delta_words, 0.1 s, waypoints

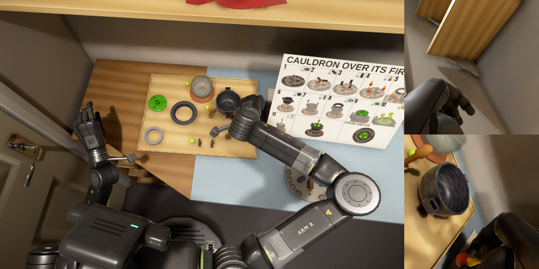R 152 844 408, 47 88 6, -12 0 99, 5, tips 15 32 124, 16 59 125, 7 44 63, -10 42 56, -22 41 51. L -388 774 406, -24 24 94, 9 97 -23, 22, tips 15 -21 124, 15 -72 125, 7 -43 74, -10 -40 66, -22 -39 60. Base. Camera 927, -4 93 37, 100 4 0

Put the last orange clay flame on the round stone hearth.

R right 38 down 4 near 67 ccw 9 close 5t501511497i502490497m500501499r500501499l500501499 L right 0 tipnear 1 open 1t500499500i500500500m500500500r500500499l501500499 B500500500
